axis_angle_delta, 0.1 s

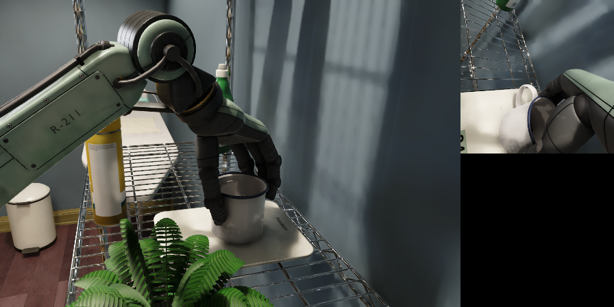R 177 -753 71, -22 -14 -97, 55 -84 0, 74, tips 20 6 149, 27 100 150, 5 99 150, -16 93 145. Camera -269 -542 329, 86 -38 -35, -39 -92 3

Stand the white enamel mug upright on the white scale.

position: 0.0 0.0 0.0; gripper: 6.0; thumb: 0.0 1.7 -0.1; index: 0.0 -1.1 -0.1; middle: 0.0 -0.7 -0.1; ring: 0.0 0.0 0.0
